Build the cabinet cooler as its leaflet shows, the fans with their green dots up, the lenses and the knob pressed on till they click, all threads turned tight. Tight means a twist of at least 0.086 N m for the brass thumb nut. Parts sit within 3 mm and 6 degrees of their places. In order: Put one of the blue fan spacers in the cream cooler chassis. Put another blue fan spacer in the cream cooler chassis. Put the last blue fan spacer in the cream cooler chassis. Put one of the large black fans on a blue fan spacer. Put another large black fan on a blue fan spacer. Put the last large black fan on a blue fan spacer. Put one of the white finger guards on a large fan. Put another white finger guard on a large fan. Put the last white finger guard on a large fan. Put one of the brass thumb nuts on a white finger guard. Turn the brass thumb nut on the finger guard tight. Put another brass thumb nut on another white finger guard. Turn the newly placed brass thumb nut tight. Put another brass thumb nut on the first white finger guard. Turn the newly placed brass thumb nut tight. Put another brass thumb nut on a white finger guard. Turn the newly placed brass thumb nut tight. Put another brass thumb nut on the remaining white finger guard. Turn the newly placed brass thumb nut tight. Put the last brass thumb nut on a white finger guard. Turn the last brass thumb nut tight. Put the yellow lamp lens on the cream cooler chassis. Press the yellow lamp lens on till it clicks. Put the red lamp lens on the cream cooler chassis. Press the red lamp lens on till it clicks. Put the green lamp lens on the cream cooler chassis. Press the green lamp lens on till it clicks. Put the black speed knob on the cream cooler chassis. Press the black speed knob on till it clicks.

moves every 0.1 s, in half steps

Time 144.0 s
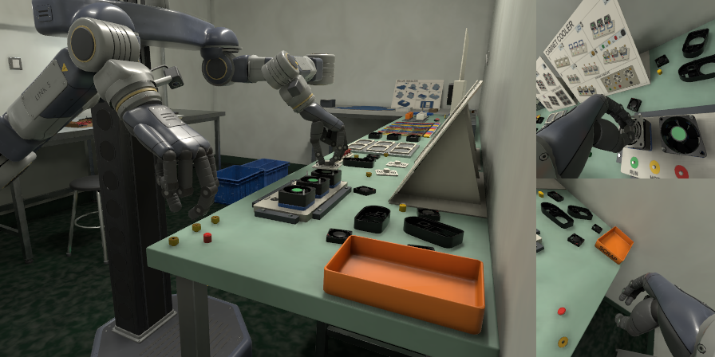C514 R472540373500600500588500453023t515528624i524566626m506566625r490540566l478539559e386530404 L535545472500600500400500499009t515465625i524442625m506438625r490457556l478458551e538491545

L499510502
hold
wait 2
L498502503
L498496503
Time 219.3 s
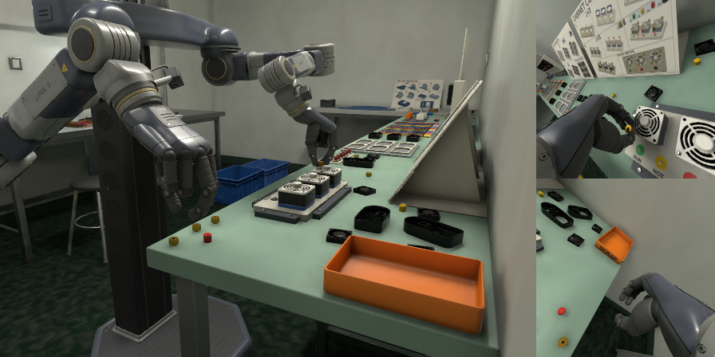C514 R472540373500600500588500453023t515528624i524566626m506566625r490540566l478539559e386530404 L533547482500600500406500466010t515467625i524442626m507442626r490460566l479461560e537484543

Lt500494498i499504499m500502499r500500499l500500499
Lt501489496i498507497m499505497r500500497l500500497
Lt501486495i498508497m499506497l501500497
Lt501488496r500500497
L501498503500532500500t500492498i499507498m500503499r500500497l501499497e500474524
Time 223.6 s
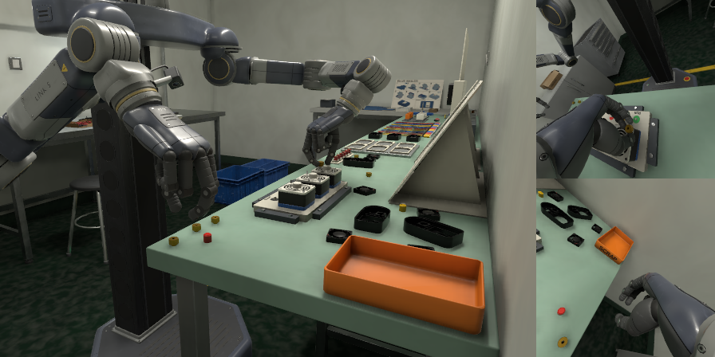C514 R472540373500600500588500453023t515528624i524566626m506566625r490540566l478539559e386530404 L534547482501600500597499525016t515469624i524437626m506438625r490459561l478460555e538495557

L498498503499390502500r500500502l501501504e485504611
L498500503498390499500
L498498503498394499500r500500502e478470586
L497498501497400501500r500500502l500500501e479438563
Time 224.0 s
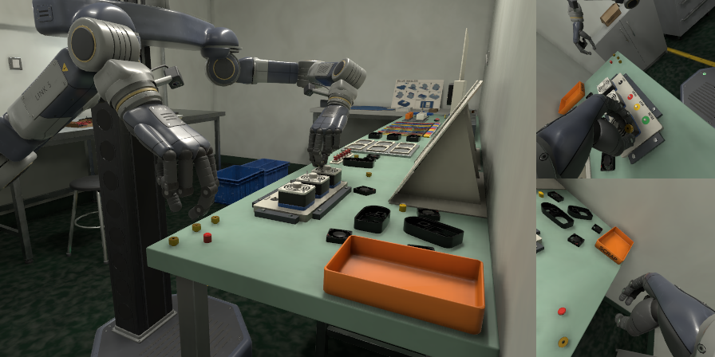C514 R472540373500600500588500453023t515528624i524566626m506566625r490540566l478539559e386530404 L533547482501600501548499588017t515469624i524437626m506438625r490459563l479461559e534492578

L497498501497412501500e482422541
L498498503498428499500r500500502
L498500503498438499500i499500500m500499501e489438502
L496500502497440501500r500500502e494468498
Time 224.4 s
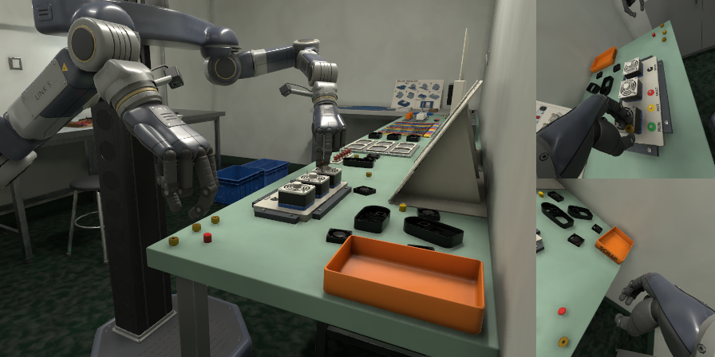C514 R472540373500600500588500453023t515528624i524566626m506566625r490540566l478539559e386530404 L533547482501600501491499600017t515469624i524437626m506438625r490459565l479461559e531476583

L496500502499438502500r500501501e501490491
L497500501500436500500
L498498499498434499500
L500498500498426499500
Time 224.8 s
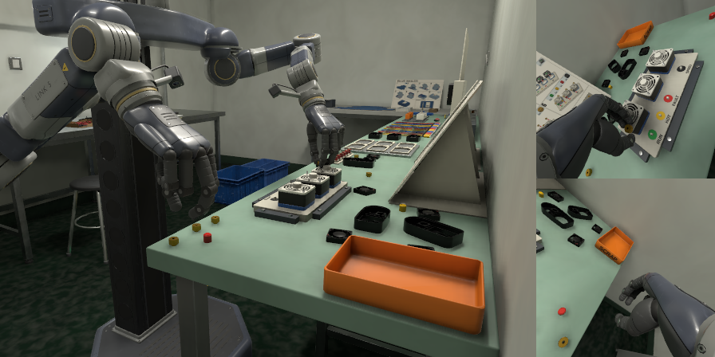C514 R472540373500600500588500453023t515528624i524566626m506566625r490540566l478539559e386530403 L533548482500600500446500584017t515469624i523437626m506437626r490460566l479461560e532474579

L500498500500414500500
L500498500500404500500e523506402
L497498501500396500500
L499498502501392498500e509514376
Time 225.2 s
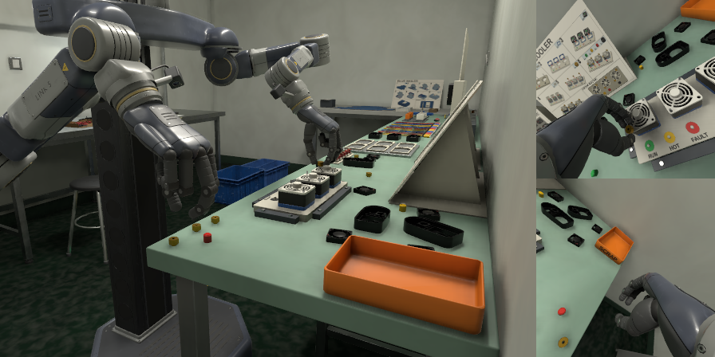C514 R472540373500600500588500453023t515528624i524566626m506566625r490540566l478539559e386530404 L533547482500600499404500529017t515469624i523437626m506437626r490460566l479461560e537477561

L499500502501390498500
L496500502503406499500e495510407
L495502504502450501500
hold
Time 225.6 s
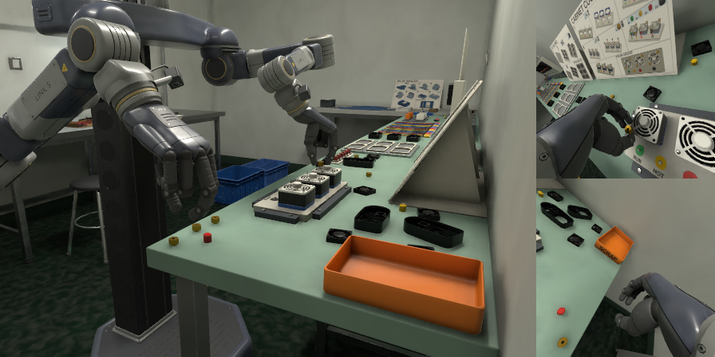C514 R472540372500600500588500453023t515528624i524566626m506566625r490540566l478539559e386530404 L533547482501600500406501467017t515469624i523437626m506437626r490460566l479461560e536479542

L499500504502498501500
Lt500496501i500506500m500506500
hold
Lt500495500
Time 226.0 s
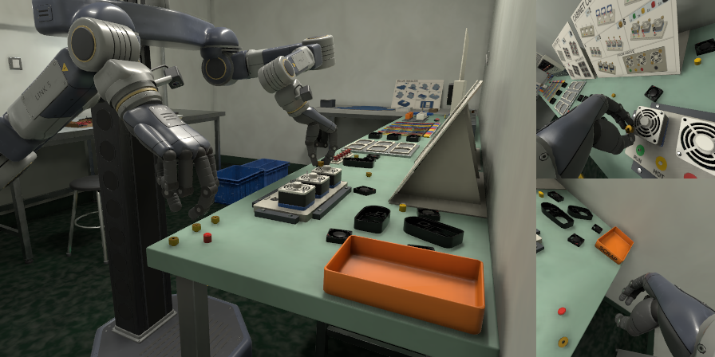C514 R472540373500600500588500453023t515528624i524566626m506566625r490540566l478539559e386530404 L533547482500600500406500466011t515467625i524441626m506441626r490460566l479461560e536479542

Lt500496499i500502499m500502499
Lt501492497i499504498m500503498r500500498l500500499
Lt501488496i499506498m500505497r500500497l501500497
L499498502500518500500t501488496i499507498
L499498502500560500500t501487495i499507497m499506497r500500497l501499497e502478547
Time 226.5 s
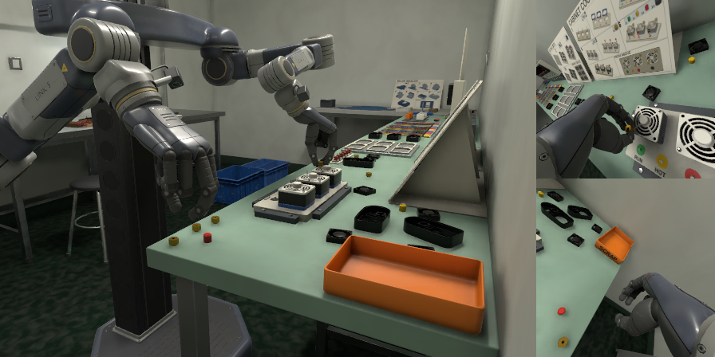C514 R472540372500600500588500453023t515528624i524566626m506566625r490540566l478539559e386530404 L533548482500600501403500477008t515465624i524442626m507442625r491460563l479461557e537479543

L501498503497594501500r500500497l501500497
L499498504499608502500t502487496e496478613
L499498504500606500500r500500497l500500498
L501498503498600499500l500500498e481492606
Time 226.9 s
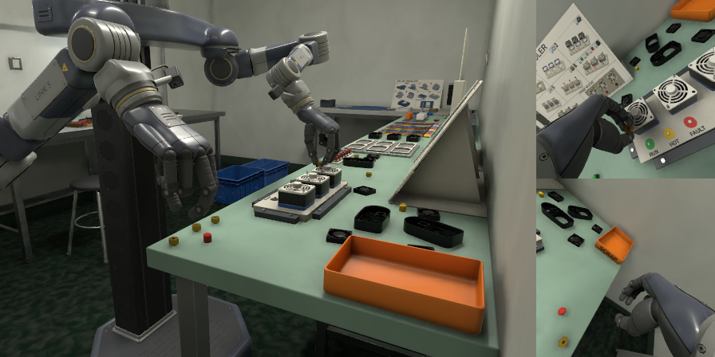C514 R472540373500600500588500453023t515528624i524566626m506566625r490540566l478539559e386530403 L533548482500600501415499553006t515464624i524442625m506444624r491460560l479461554e536474565

L499498502499592502500i498508498m500504498r499499497
L499498502499580502500l500499498e482516573
L499498502497570501500e486528556
L499498502497566501500
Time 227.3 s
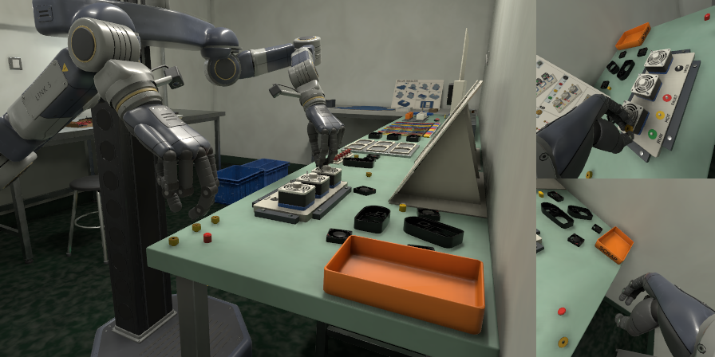C514 R472540373500600500588500453023t515528624i524566626m506566625r490540566l478539559e386530404 L533548482500600501460500592006t515464624i524442626m506443625r490459557l479460552e532476581

L501498503500564500500r500499499l500499499
L502498501500564500500
L500498500500566500500e506546502
L499498502498568499500r500498499
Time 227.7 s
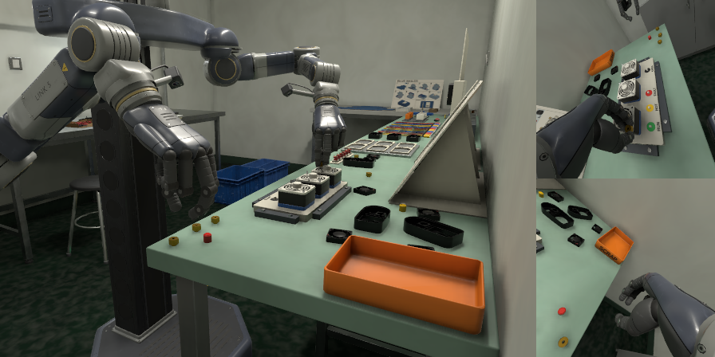C514 R472540373500600500588500453023t515528624i524566626m506566625r490540566l478539559e386530403 L533547482500600501508499600007t515464624i524442626m506443624r490459556l478459551e532483584

L499498502498578499500
L500498500500588500500e519558450
L500498500500598500500
L500498500501604498500e523522409
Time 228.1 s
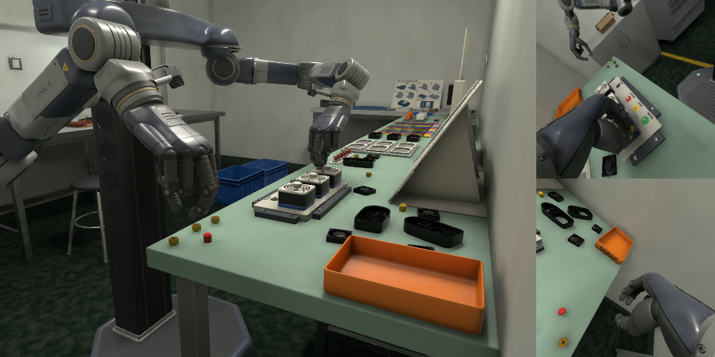C514 R472540373500600500588500453023t515528624i524566626m506566625r490540566l478539559e386530404 L533548482500600500570500572007t515464624i524442626m506443624r490457556l478459551e535495575

L498498499501608498500e520500395
L498498499501610498500
L499498502501612498500e505490382
L499498502501610498500
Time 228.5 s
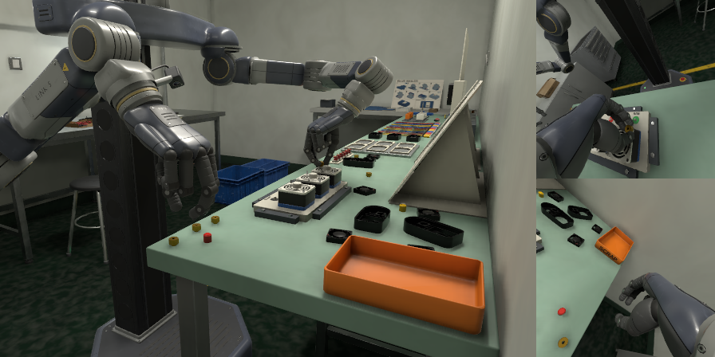C514 R472540373500600500588500453023t515528624i524566626m506566625r490540566l478539559e386530404 L534547481500600499600500496007t515464624i524442626m506443624r490457556l478459551e538495552

L497498501503576499500e493484421
L499496502503532499500
Lt501488496i498509497m500503499l500499500
Lt500489496i498508497
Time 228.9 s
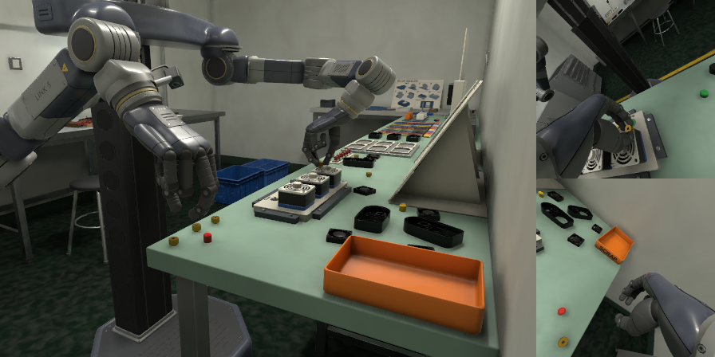C514 R472540373500600500588500453023t515528624i524566626m506566625r490540566l478539559e386530404 L533547481499600500596501473007t515464624i523442626m506443625r490457556l478458551e537494542

L499498502t500492498i499507498m501501500
Li499507497
Lt500495498i499504498
Lt500498500i499501500m499501500
Lt500501500i499499501m499499500
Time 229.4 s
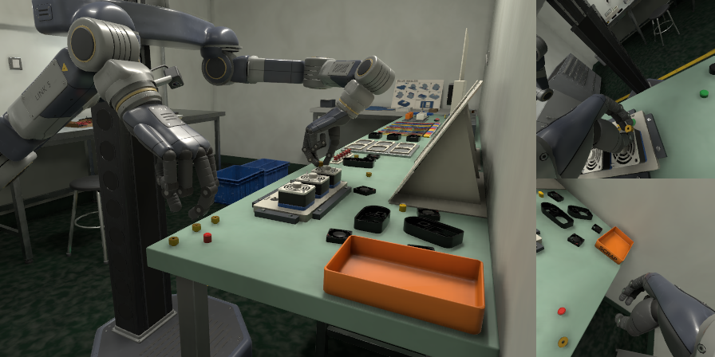C514 R472540373500600500588500453023t515528624i524566626m506566625r490540566l478539559e386530404 L533547481500600500596501473009t514465624i523441626m506442625r490457556l478458551e537494542

Lt500502500i500498500m499498500
Lt500503499i500497499m500496499
hold
Li500498500m500498500
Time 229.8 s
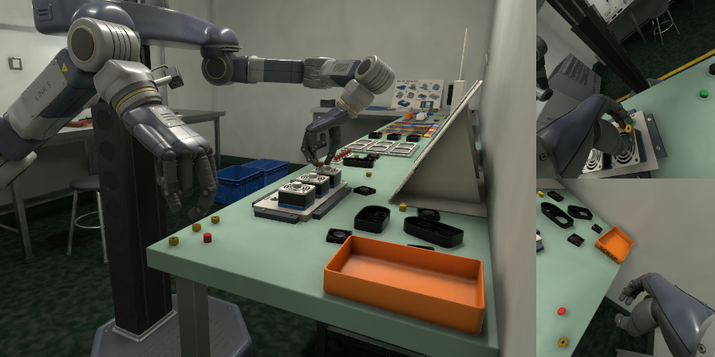C514 R472540373500600500588500453023t515528624i524566626m506566625r490540566l478539559e386530404 L533547481500600500596500473015t514468624i523438625m506439624r490457556l478458551e537493542

Li500498500r500502502l500501502
L499500504498486499500i500499500m500499500r500501504l500501503
L499500504499444497500t501501501m501499500r500503505l501502506e506508552
L499500504500408500500r500501506l501501503
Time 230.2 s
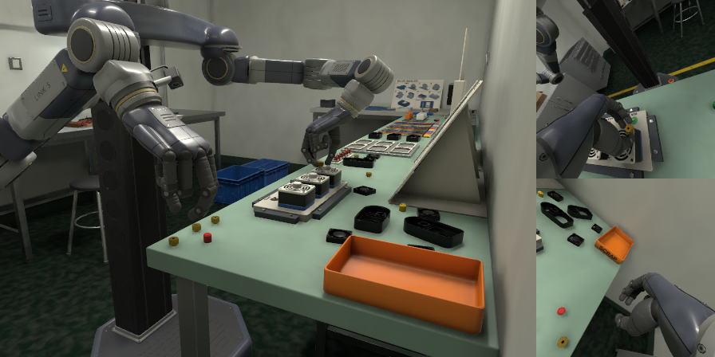C514 R472540372500600500588500453023t515528624i524566626m506566625r490540566l478539559e386530404 L533548481501600500600499501017t515469624i523437625m506438625r490459560l478460555e538494547

L499498504499394502500r500500504l501502504e500512604
L499498504498390499500r500500504l501501503
L499498504498388499500e484500610
L498498503497390501500r500500502l500500502e479484599
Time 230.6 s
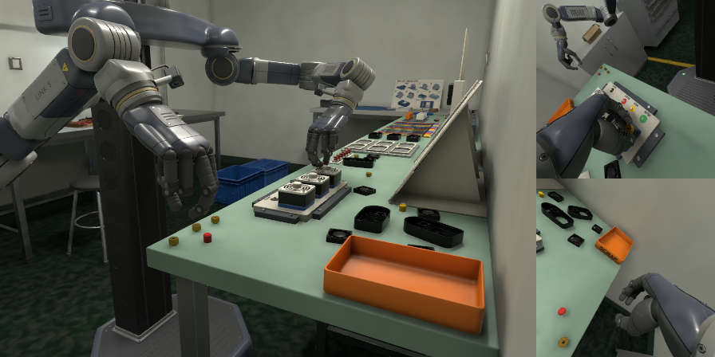C514 R472540373500600500588500453023t515528624i524566626m506566625r490540566l478539559e386530404 L534547482501600501567499575017t515470625i523437625m506438625r490460565l479461559e536496570

L498498503497398501500r500500501
L498500503497404501500e479432556
L498500503498418499500
L498500503498432499500
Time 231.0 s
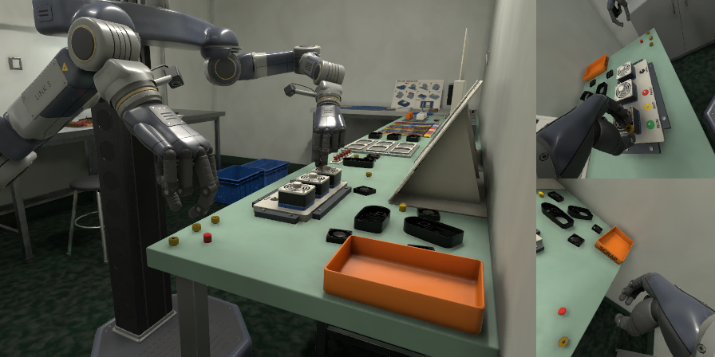C514 R472540373500600500588500453023t515528624i524566626m506566625r490540566l478539559e386530404 L533547482501600501506499600017t515470625i523437625m507438625r490460566l479461560e532482583

L497500501499438502500m500499501e492448497
L499500502499438502500e498478496
L497500501500436500500e505494489
L497498501500436500500
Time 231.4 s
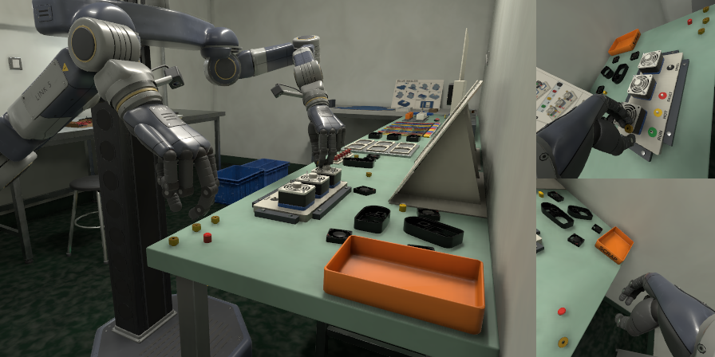C514 R472540373500600500588500453023t515528624i524566626m506566625r490540566l478539559e386530404 L533548482500600501459499591018t515470625i523437625m507437626r490460566l479461560e531475582

L499498502498434499500
L499498502498422499500
L498498499500410500500e525506420
L498498499500402500500e521502391
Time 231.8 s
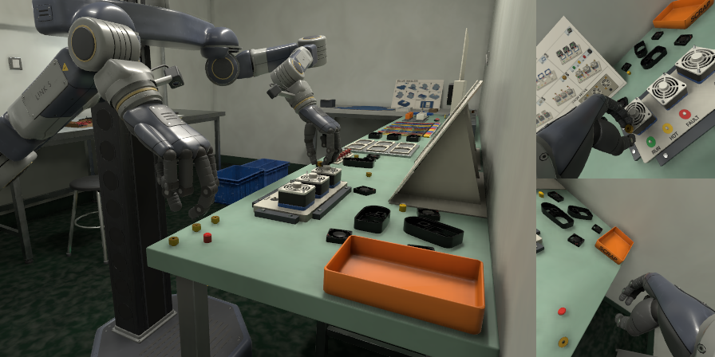C514 R472540373500600500588500453023t515528624i524566626m506566625r490540566l478539559e386530404 L533548482499600500414500551018t515470625i523437625m507437626r490460566l479461560e535476571

L500498500501394498500
L499500502501390498500e508520377
L498500503502390501500e495504383
L498500503502420501500e491488421
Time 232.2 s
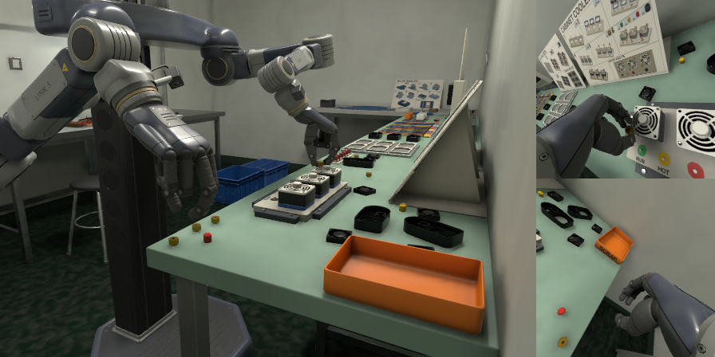C514 R472540373500600500588500453023t515528624i524566626m506566625r490540566l478539559e386530404 L533548482500600499402500481018t515470625i523437625m507437626r490460566l479461560e537478546

L498498503503464499500
hold
Lt500498500i500501500m500502500
L499500502500500500500t500494500i500505500m500506500
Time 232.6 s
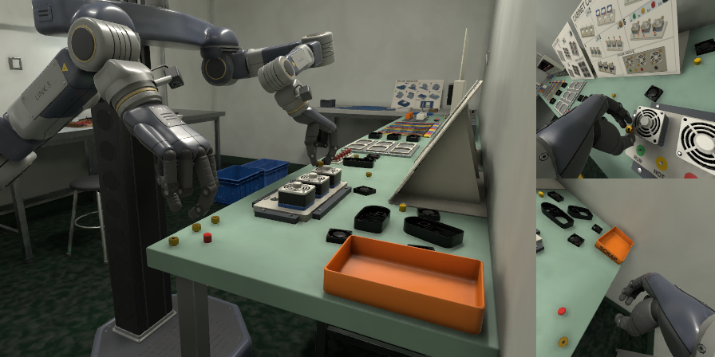C514 R472540373500600500588500453023t515528624i524566626m506566625r490540566l478539559e386530404 L533547482500600500406500466016t515469625i523437625m507438626r490460566l479461560e536477542

L499500502
Lt500495500i500505500m500505500
Lt500496499i500501500m500502499
Lt501490496i499503498m499504497r500500498l500500498
Lt501486495i499504498m499505497r500500497l501500497
L501500503500528500500t501488496
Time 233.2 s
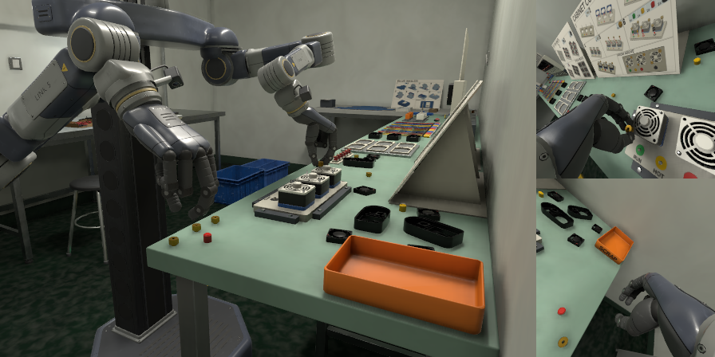C514 R472540373500600500588500453023t515528624i524566626m506566625r490540566l478539559e386530404 L533548482500600500406500466008t515465624i523441625m506443625r490460564l479461558e536477541

L501498503500574500500t501487496i499505498r500500497l501499497e504478565
L501498503500602500500i499506498r500500497e501472598
L501498503500608500500t501486496m500505498l500500498e494480612
L501498503500602500500i499507498r500500497l500500498e489490613
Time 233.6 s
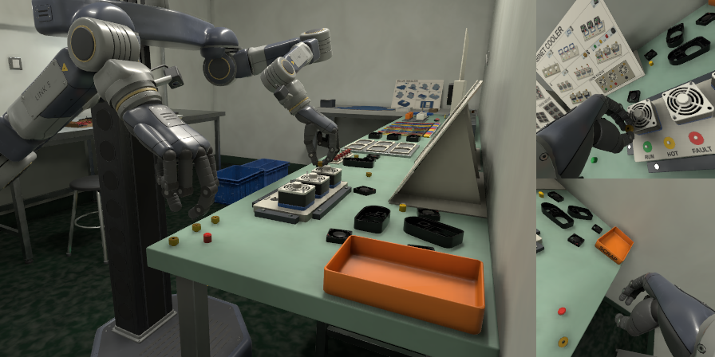C514 R472540373500600500588500453023t515528624i524566626m506566625r490540566l478539559e386530404 L533548482500600501405500532007t515464624i523441625m506443625r490460561l479460555e536473560

L499498502499590502500t501486495l500500498
L499498502499580502500e485518586
L499500502497574501500r500499498l500499498
L499500502497566501500
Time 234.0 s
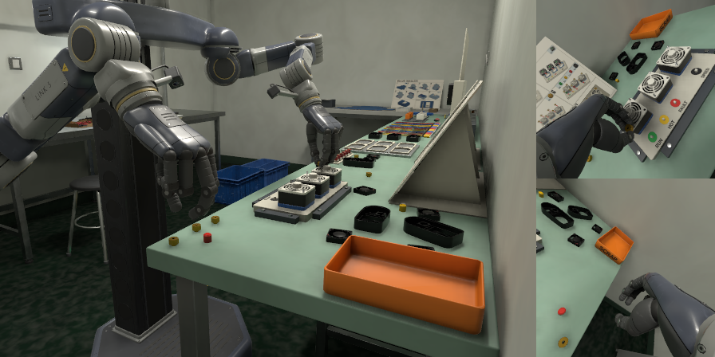C514 R472540373500600500588500453023t515528624i524566626m506566625r490540566l478539559e386530404 L533548482500600501443499582007t515464624i524440625m506443625r491460558l479460553e532474578

L499498502500562500500
L499498502500562500500t501488496r499499499l500499499
L499498502500564500500
L500498500500564500500e507552504
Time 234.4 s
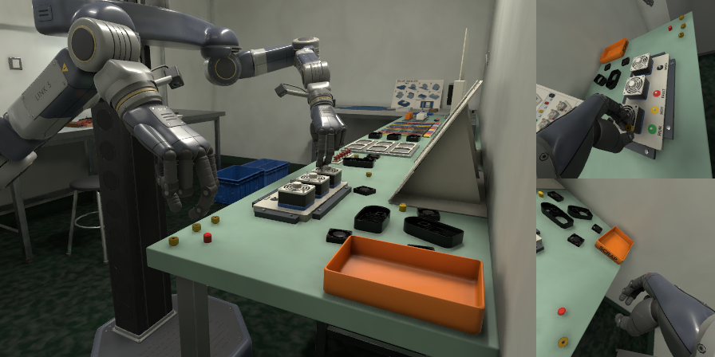C514 R472540373500600500588500453023t515528624i524566626m506566625r490540566l478539559e386530404 L533548482500600501487499599007t515464624i524440625m506443625r490458557l478459551e531478584

L497498501500564500500i499508497r500499499
L497498501500574500500e512570482
L497500501500586500500e518560459
L497498501500594500500
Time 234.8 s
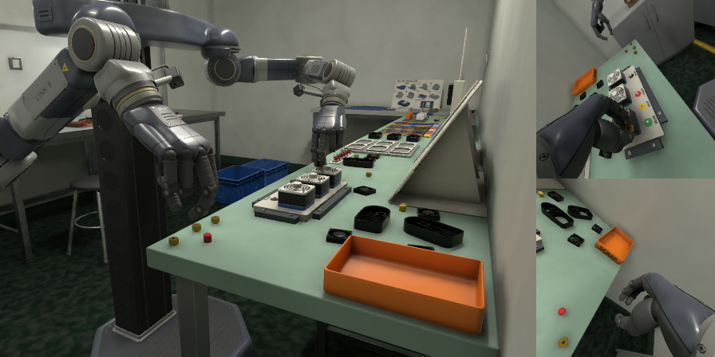C514 R472540373500600500588500453023t515528624i524566626m506566625r490540566l478539559e386530403 L533548482500600501541499591007t515464624i524441625m506443625r490458556l478458551e534491580

L497498501500602500500e523528416
L497500501500608500500
L500498500500610500500e515502389
L500498500500610500500
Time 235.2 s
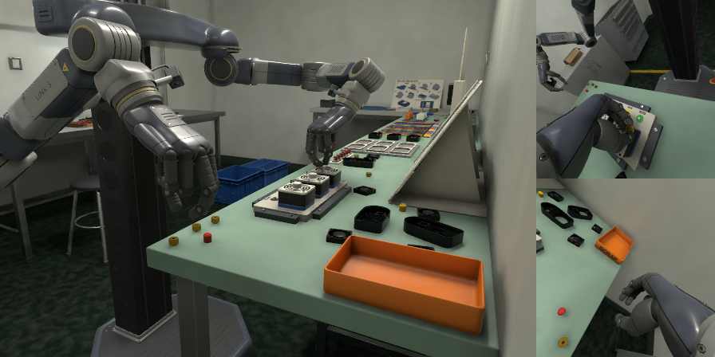C514 R472540373500600500588500453023t515528624i524566626m506566625r490540566l478539559e386530403 L533548482500600499594500533007t515464624i524441625m506443625r490458556l478458551e538496560

L499498502501610498500e499484384
L499498502501588498500
L499498502502544497500
L501498503502512497500
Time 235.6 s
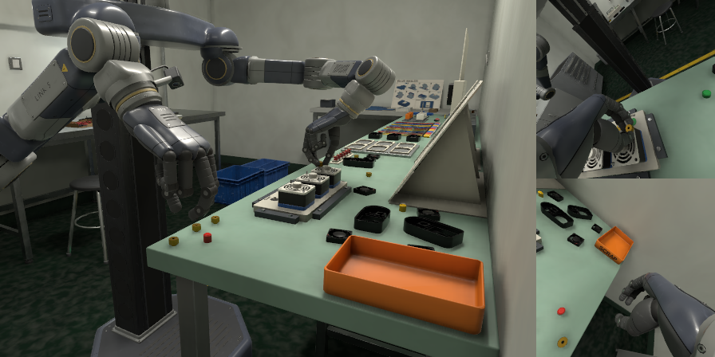C514 R472540372500600500588500453023t515528624i524566626m506566625r490540566l478539559e386530404 L533548481499600499596501473006t515464624i524441625m506445624r490458556l478458551e537494543

Li498508497m500502499r500499500
hold
hold
hold
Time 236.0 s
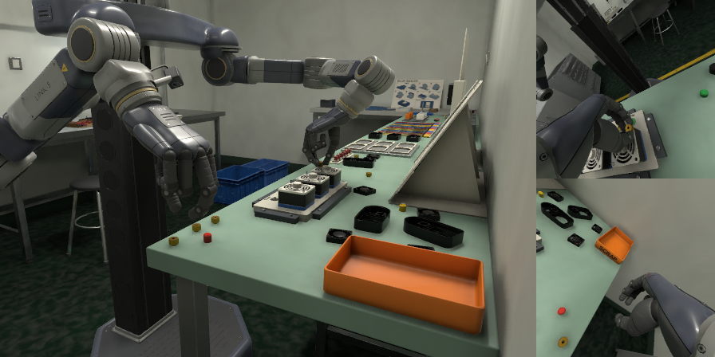C514 R472540373500600500588500453023t515528624i524566626m506566625r490540566l478539559e386530404 L533548481500600500596500473006t515464624i524440625m506444624r490457556l478458551e537494542

L501498506
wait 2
Lt502490497i498507498
Lt501496499i499503499m500501500
Lt500501500i500499500m500499500
Lt500502500i500498500m500498500
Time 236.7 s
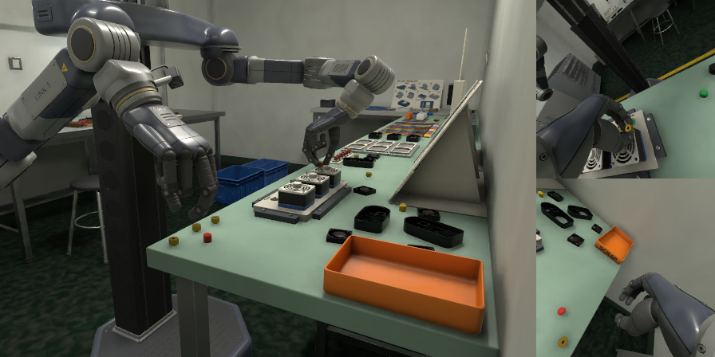C514 R472540373500600500588500453023t515528624i524566626m506566625r490540566l478539559e386530404 L533547481500600500596500473008t515465624i524440625m506443625r490457556l478458551e537494542

Lt500503500i500497500m500497500
hold
Lm500498500
Li500501500m500498500
hold
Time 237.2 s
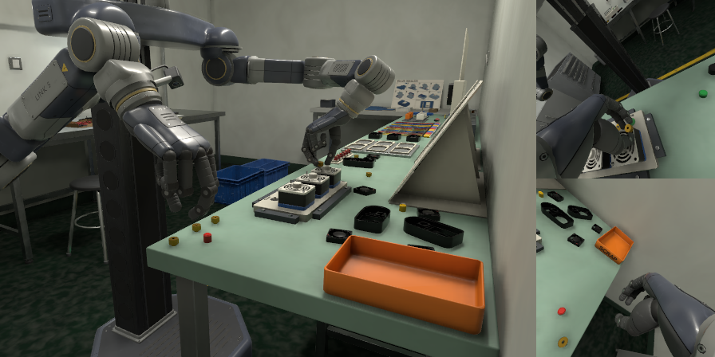C514 R472540373500600500588500453023t515528624i524566626m506566625r490540566l478539559e386530404 L534547481500600500596500473014t514467624i524437625m506439625r490457556l478458551e537493542

hold
Le498518499
Le498530496
L499500502500472500500
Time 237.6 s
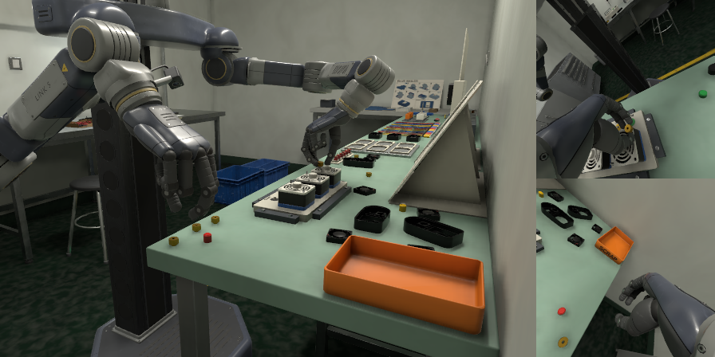C514 R472540373500600500588500453023t515528624i524566626m506566625r490540566l478539559e386530404 L534547481500600500597500475014t514467624i524438625m506439625r490457556l478458551e537497542

L499500502498426499500e506516562
L501498506498398499500t500501500r500501501l500500501
L500498507498392499500
L498498503497390501500r500500501
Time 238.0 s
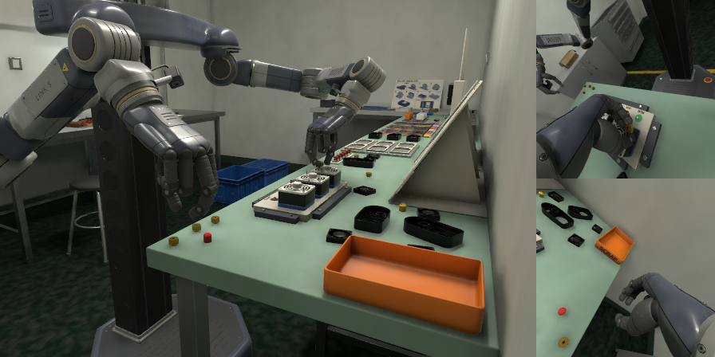C514 R472540373500600500588500453023t515528624i524566626m506566625r490540566l478539559e386530404 L534548482501600501587499549015t514468624i524438625m506438625r490458557l478458552e537502561

L499500502497390501500e479516602
L498498503497394501500
L498498503498400499500e478484579
L498498503498408499500
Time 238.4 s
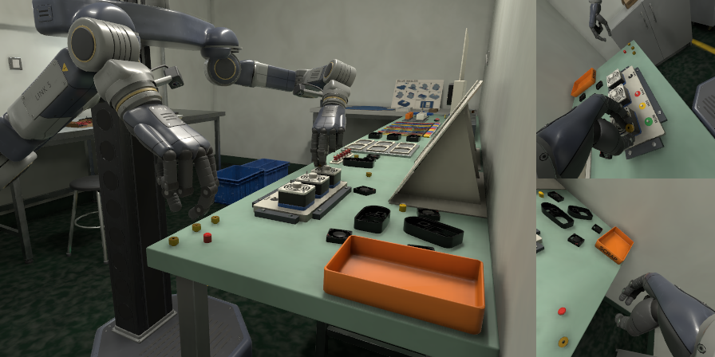C514 R472540373500600500588500453023t515528624i524566626m506566625r490540566l478539559e386530404 L534547482501600501527499596015t514468624i524438625m506439625r490457557l478458552e533502581

L496498502499420502500e490462537
L497500501499426502500e497448519
L499500502500428500500e503442502
L498500503500428500500
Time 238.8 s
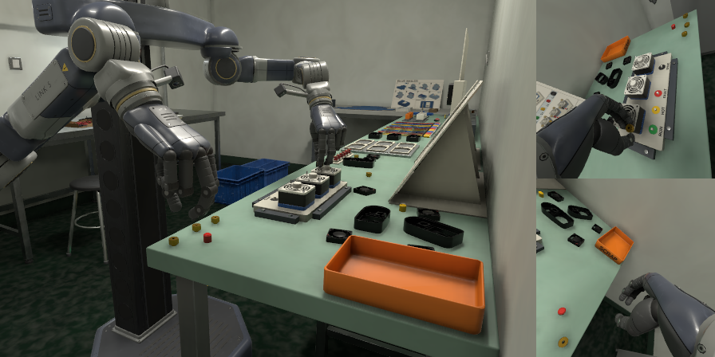C514 R472540373500600500588500453023t515528624i524566626m506566625r490540566l478539559e386530404 L533547482500600501478499597015t514468624i524438625m506439625r490457557l478458552e531491586

L497500501500428500500
L498498499498424499500e518492459
L500498500498414499500r500501501l500501501
L499498502498406499500m500499500r500502503l501502503e526504411
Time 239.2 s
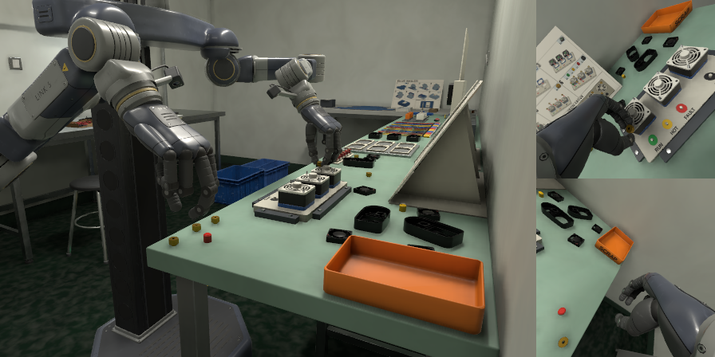C514 R472540373500600500588500453023t515528624i524566626m506566625r490540566l478539559e386530403 L533548482500600500421500562015t514468624i524438625m506439625r490458558l478459553e535489577

L497498501500398500500t501501500m501499500r500501503l500501502e523504392
L497500501500392500500i500499500l501502503
Re502502497 L497502501502390501500r500502503l501502503e505492375
L499500502503396499500m500499500r500502504e494448385
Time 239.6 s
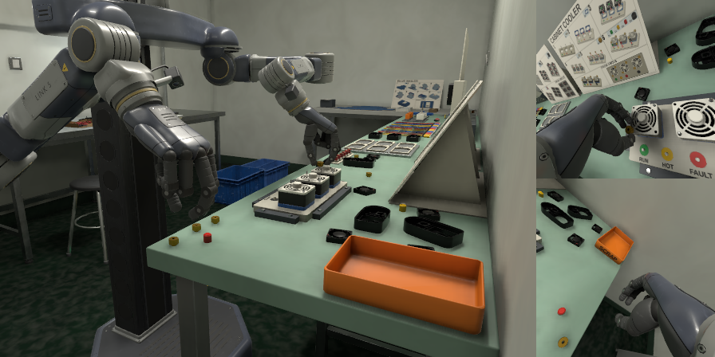C514 R472540373500600500588500453023t515528624i524566626m506566625r490540566l478539559e386530404 L533548482500600499401500486017t515469624i524437625m507438625r490460562l479462556e538490552

L499498502503432499500l500500502e492454429
L498496503502474501500r500500502
Lr500500502l500500501
Ll500500501
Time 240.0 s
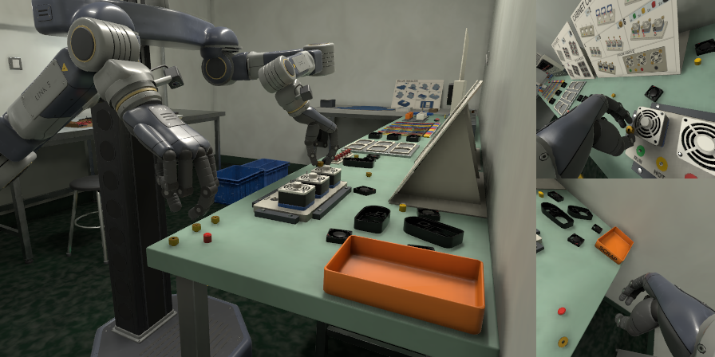C514 R472540373500600500588500453023t515528624i524566626m506566625r490540566l478539559e386530404 L533547482500600500406500466017t515469624i524437625m506437625r490461565l479462558e537484543

L499500502500500500500r500499501l500500501
Ll500499501
hold
L496500502e498488496
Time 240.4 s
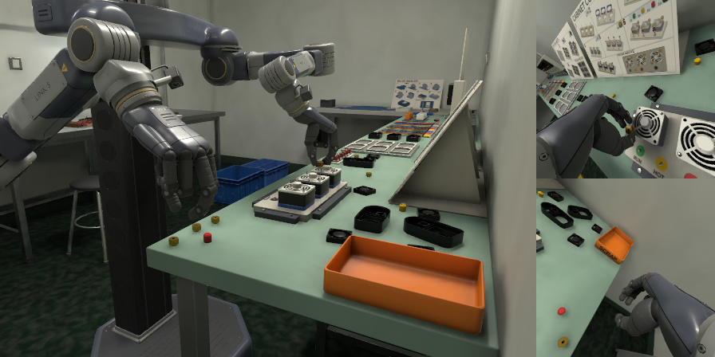C514 R472540373500600500588500453023t515528624i524566626m506566625r490540566l478539559e386530404 L533548482500600500406500466017t515469624i524437625m506437625r490460566l478461559e537484543

Lt500496500i500505500m500504500e498484496
hold
Lt500496500i500505500m500504500
Lt499500500i500501500
Lt500493498i499504499m500502499
Lt502484494i498508497m500506497r500500497l501500497
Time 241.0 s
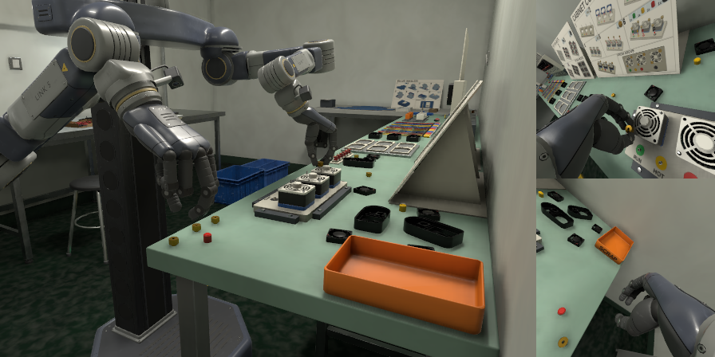C514 R472540373500600500588500453023t515528624i524566626m506566625r490540566l478539559e386530404 L533548482500600500406500466010t515466624i524441626m506442625r490460566l478461559e537482542

Lt503478491i498511495m499509495
Lt503482493i498510496m499507497
L501498503500520500500t502487496i499509497m500505498r500500497l501499498e500482514
L502498501500564500500l501499498e501466552
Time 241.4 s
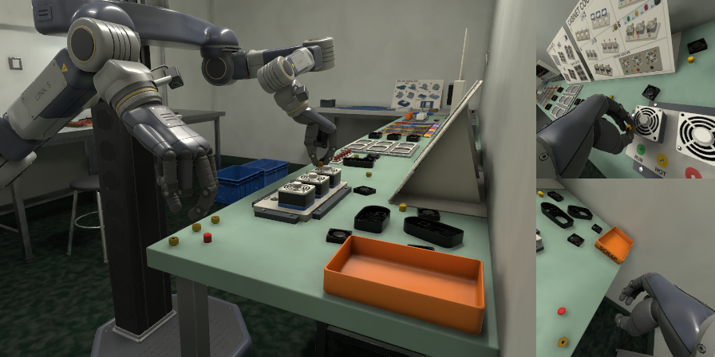C514 R472540373500600500588500453023t515528624i524566626m506566625r490540566l478539559e386530404 L533548482500600500402500478007t515464623i524441625m506444624r491460562l479460556e537480544

L503498502500598500500t502486496i498510497r500500497l500500498
L501498503500608500500t502485495r500500497l500500498e496478613
L501498503500606500500t503483494i498510496m499505498l500500498
L501498503500598500500t502481493i498512496m499506498r499499497l500499498e482492609
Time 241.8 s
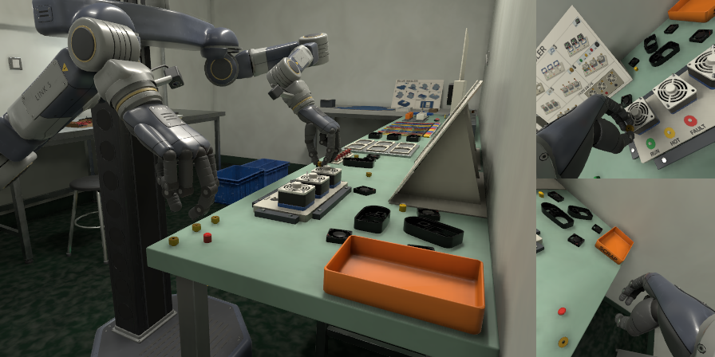C514 R472540373500600500588500453023t515528624i524566626m506566625r490540566l478539559e386530403 L533548482500600501417500555006t516464624i524441625m506444624r491460559l479460553e536475566

L499498502499590502500i498512495l500499498e478492586
L499498502499580502500t500481493i497513496
L499500502497568501500t500482493i497513495r500499499l500499499e485510550
L499500502498564499500t500483494
